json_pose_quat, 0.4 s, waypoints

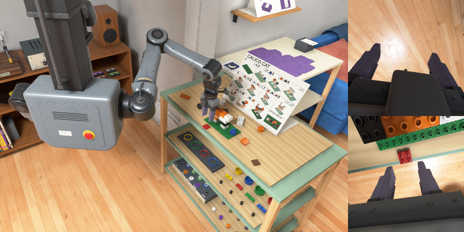R 272 -540 872, 0 0 -100, -80 -60 0, 44. L 535 176 602, 0 0 -100, 0 -100 0, 94. Base. Camera -851 -429 1755, 78 5 -62, 8 -100 2
{"right": {"position": [0.272, -0.540, 0.872], "rotation": [0.001, -0.896, 0.445, 0.002], "gripper": 0.044}, "left": {"position": [0.535, 0.176, 0.602], "rotation": [0.001, -1.000, 0.000, 0.000], "gripper": 0.094}, "base": [0.000, 0.000, 0.000]}

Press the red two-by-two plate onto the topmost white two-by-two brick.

{"right": {"position": [0.277, -0.537, 0.848], "rotation": [0.001, -0.896, 0.443, 0.000]}, "left": {"position": [0.534, 0.176, 0.603], "rotation": [0.000, -1.000, 0.000, 0.000]}}
